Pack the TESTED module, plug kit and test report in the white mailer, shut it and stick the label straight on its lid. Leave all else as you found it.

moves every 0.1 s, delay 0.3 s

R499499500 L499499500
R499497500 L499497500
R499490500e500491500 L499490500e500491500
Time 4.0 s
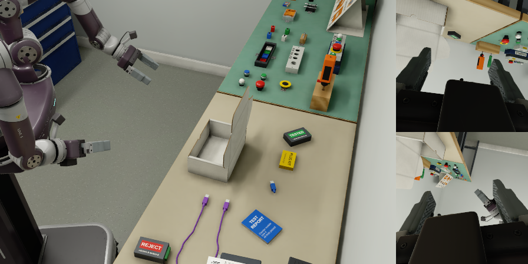C541 R426706473554551567416539538094e391607436 L462710575581556482520502598094e388616570

R499481500e500482500 L499481500e500482500
R500475500e499476501 L500475500e499476499
R499475500e498476502 L499474500e499476499
R499476500e499477500 L499475500e500476500
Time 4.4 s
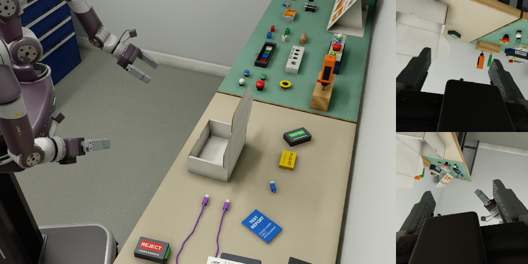C541 R426703473554551567416538538094e390605437 L462707575581556482520502598094e387615569

R499482500e504482496 L499482500e503481502
R500490500e505490496 L500491500e504489502
Le502496501
hold
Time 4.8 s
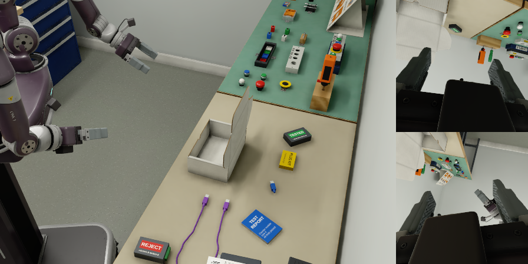C541 R426693473554551567416539538094e389595437 L461697575581556482520502598094e387604569

hold
L499498500
hold
B504502497
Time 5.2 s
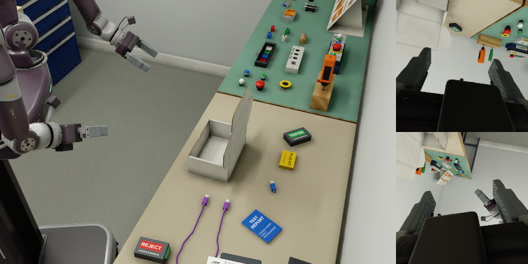C541 R426691473554551567416538538094e391593436 L462696575581556482520502598094e388602570

B511506492
B521511484
B530515477
B539520471
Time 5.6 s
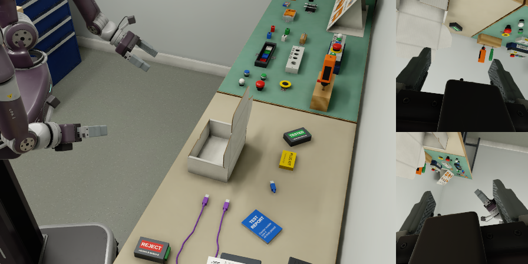C541 R426691473554551566416539539094e391593436 L462696574581556482521501598094e389602570

B546523466
B553526460
B557528457
B560530455
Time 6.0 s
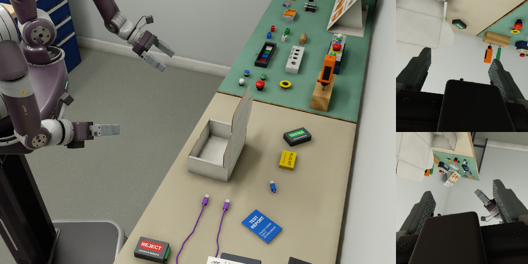C541 R437691475559551562419539545094e398593440 L480696574579556476528501596094e404602574

B562530453
B563530453
B561530454
B558529456
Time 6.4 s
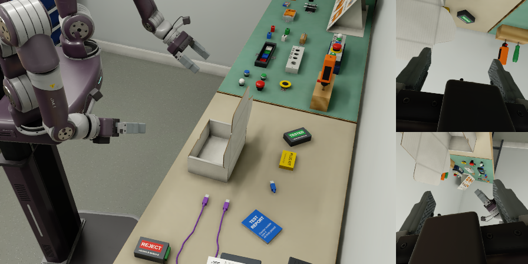C541 R457691477566551554426539555094e413593447 L512696569576556466540502592094e435602579

L499499499 B553526460
R497499499 B548524464
B541521469
B533517475
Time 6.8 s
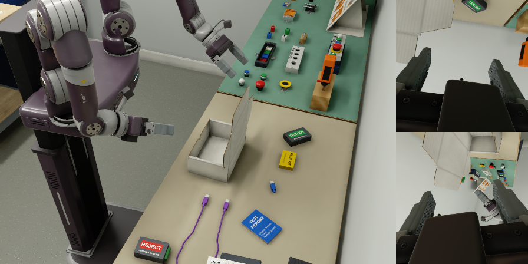C541 R478691476573552545433538564094e430593452 L545696560570556456552502586094e470602580

B523512482
B514507489
hold
hold
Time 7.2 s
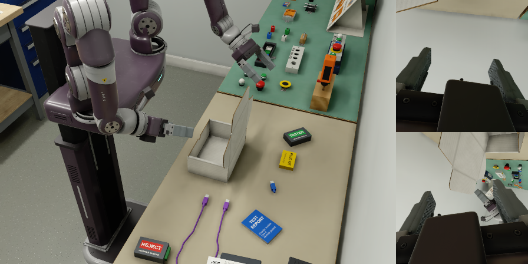C541 R491691474576552539439538569094e442593454 L565696552566556451559502581094e493602577

hold
hold
hold
hold
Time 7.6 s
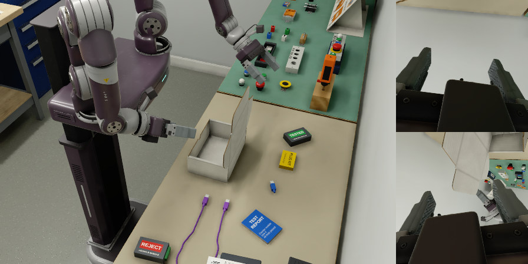C541 R492691473577551538440538570094e444593454 L567696550566556450560502580094e498601577

hold
hold
hold
L502499499498497501484
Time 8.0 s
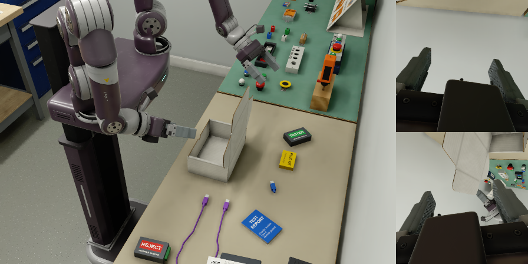C541 R492691473577552538440538570094e444593454 L568696550566556450560502580094e498602577

L506499499495494502500
L511499498492490503500
L513499497490487504500
L514499496489485504500
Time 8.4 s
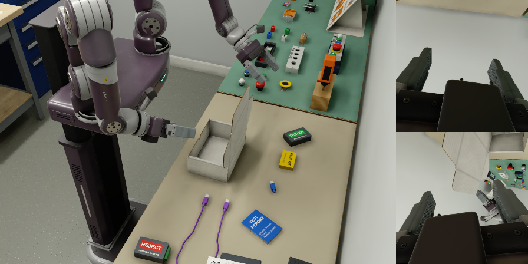C541 R492691473577551538440538570094e444593454 L568696550567556450558504582079e498602576

L515499497488485504500
L514499497488485504500
L514499497488485504500
L514499497489485504500
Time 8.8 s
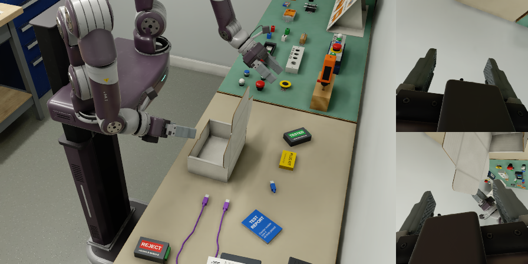C541 R492691473577551538440538570094e444593454 L574696548572553456541519589078e500603574

L515499497489486504500
L514499497489486504500
L514499497488485504500
L514500497488485505500
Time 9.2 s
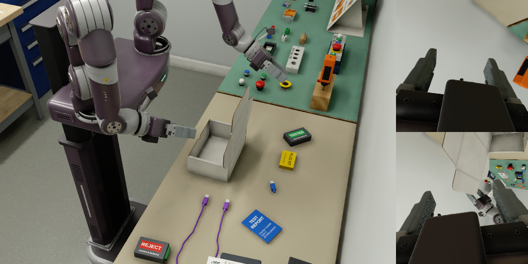C541 R492691473577551538440538570094e444593454 L580696547578551463519537591078e503605571

L514500497489485505500
L513499497489485504500
L513499497489486504500
L513499498489486504500
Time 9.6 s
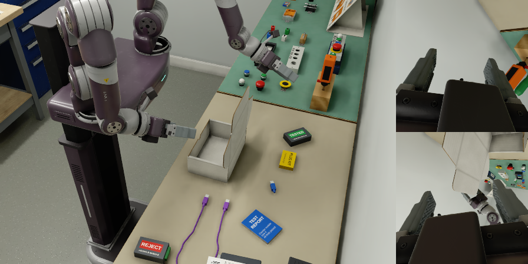C541 R492691473577551538440538570094e444593454 L587696545581551471497553584078e505607568

L513500498489485504500
L513500497489485504500
L512501497489485504500
L510502498489485503500
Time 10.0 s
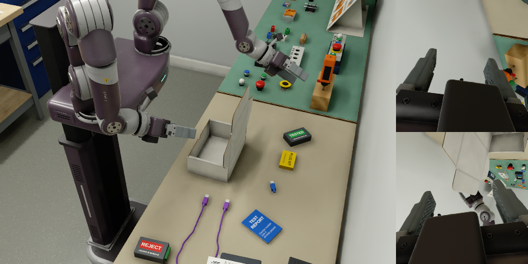C541 R492691473577551538440538570094e444593454 L593696544583552480476566572078e507608564

L506504499490484503500
L504506499491483503500
L503508499492483503500
L502508499492483502500
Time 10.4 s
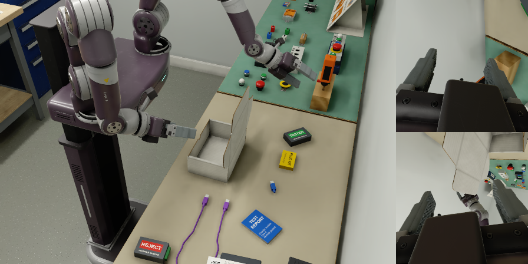C541 R492691473577551538440538570094e444593454 L598698543583554490458574552078e510610560

L502508500492483502500
L502508500491483503500
L501508500492484502500
L500504500495490501500
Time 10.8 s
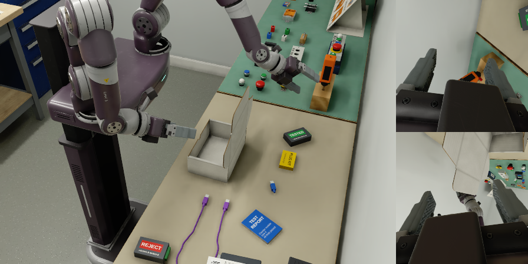C541 R492691473577551538440538570094e444593454 L600701542582558504444577531078e513612555

L499501501
hold
L498499501500500500500
hold
